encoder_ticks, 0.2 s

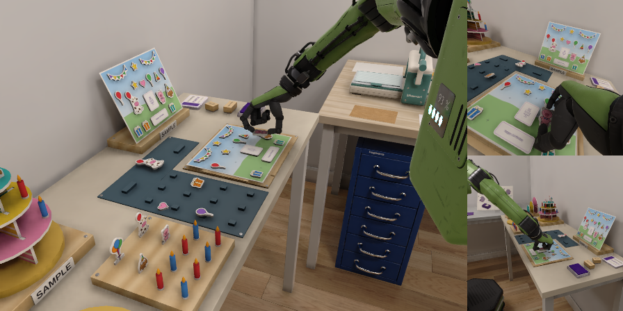R joints -50 80 54 42 105, 279 -638 35, 9 35 -93, 96 -26 -1, 22, tips 17 21 106, 17 72 108, 7 45 64, -10 42 58. Torso joints 717. Base. Camera 286 301 522, 6 -86 -51, -100 -7 -1
1476,2963,2667,2531,3246,22,17,21,106,17,72,108,7,45,64,-10,42,58,717,0,0,2048

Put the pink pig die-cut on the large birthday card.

1475,2967,2666,2533,3249,7,16,24,105,17,67,106,7,45,64,-10,41,58,705,0,0,2048
